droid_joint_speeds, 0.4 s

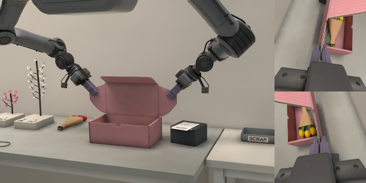R joints 21 37 -36 86 -67 -4 13, 438 -129 197, 3 72 -70, 100 -3 2, 7. L joints 23 51 -41 84 -63 11 11, 432 238 198, 5 -72 -70, -100 -5 -2, 6. Torso joints 700. Base. Camera -1055 -613 486, 91 39 -17, 39 -92 -3

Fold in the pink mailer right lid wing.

[-0.52, 0.09, 0.24, 0.50, 0.50, -0.32, 0.39, 0.94, -0.60, 0.16, 0.33, 0.51, 0.58, -0.28, 0.54, 0.96, 0.000, 0.000, 0.000, 0.000]
